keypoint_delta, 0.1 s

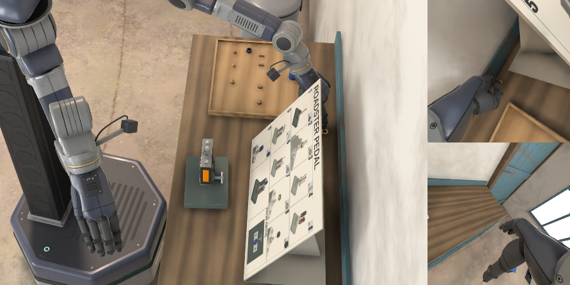R -197 1212 739, 0 100 0, 35 0 -94, 96, tips 15 -12 123, 21 106 124, 4 106 125, -13 107 122, -28 104 102. L 276 1497 1274, -6 100 4, -81 -7 59, 0, tips 33 -78 94, 29 -110 121, 5 -40 64, -10 -37 59, -22 -37 55. Base. Camera 1524, 1 79 61, 100 -1 0

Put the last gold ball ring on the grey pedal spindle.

R500500500 L502507497502500500502500500t500499500i500500500m500500500r500500501l501500501
